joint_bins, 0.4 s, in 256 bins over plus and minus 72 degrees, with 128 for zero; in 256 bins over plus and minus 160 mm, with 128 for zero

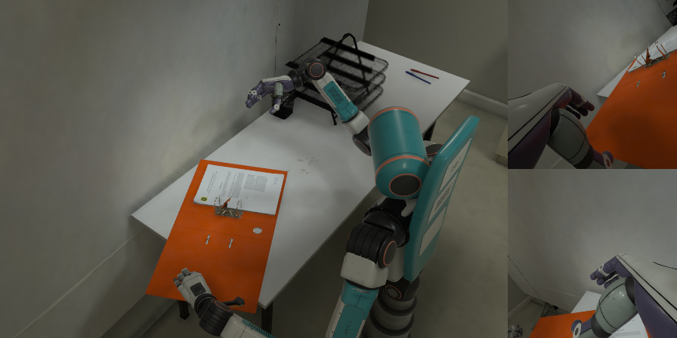R joints 65 26 -16 88 81 -78 41, 625 -91 381, -15 85 -51, 97 22 7, 71, tips 15 6 122, 21 92 122, 4 92 123, -12 93 120, -28 94 102. L joints -8 35 32 107 82 -56 -41, 470 421 71, 45 -22 -87, -82 29 -50, 71, tips 15 -6 122, 21 -92 122, 4 -92 123, -12 -93 120, -28 -94 102. Torso joints 327. Camera -258 1068 1434, 46 -58 -67, -78 -62 1

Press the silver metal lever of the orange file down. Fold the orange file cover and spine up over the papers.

133 111 114 101 135 125 61 188 128 129 128 128 126 128 128 127 128 128 127 128 129 125 129 127 127 128 127 127 129 127 188 128 127 128 128 130 128 128 129 128 128 129 128 129 131 129 128
